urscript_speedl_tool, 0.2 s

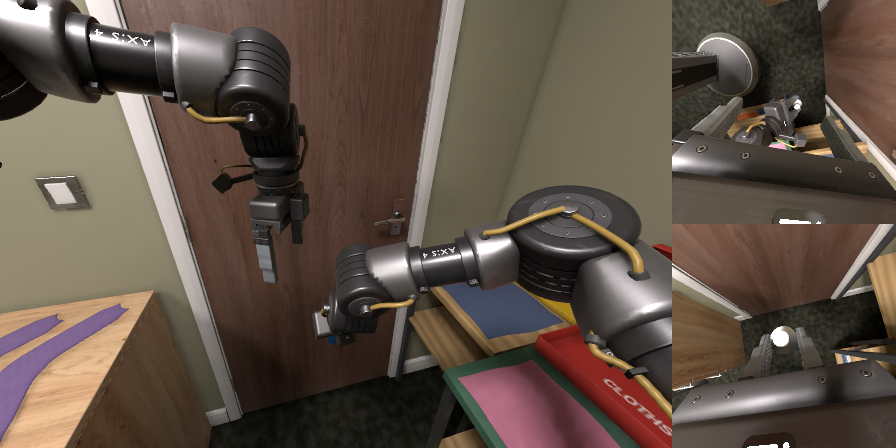R -2 478 417, -14 82 55, 97 0 25, 34. L -90 248 375, 0 100 0, 22 0 98, 110. Base. Camera 613, 0 45 89, 100 0 0

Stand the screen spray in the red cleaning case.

speedl(in_tool([0.000, 0.000, 0.000, 0.00, 0.00, 0.00]), a=5) # right
rq_move(185) # right
speedl(in_tool([0.000, 0.000, 0.000, 0.00, 0.00, 0.00]), a=5) # left
rq_move(0) # left
set_base([0.140, 0.000, 0.00])
